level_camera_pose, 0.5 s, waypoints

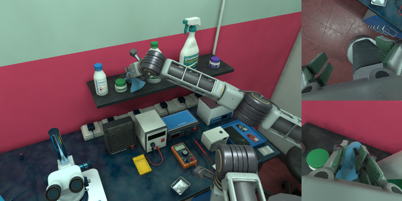R -78 532 881, -39 58 71, 87 -1 49, 30. L 192 649 309, 0 100 0, 34 0 94, 112. Camera 882, 0 62 78, 100 -1 0
R480633470461558571587499549030 L548662327500600500534500594112

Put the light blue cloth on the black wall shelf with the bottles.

R488616458461558571587499549052
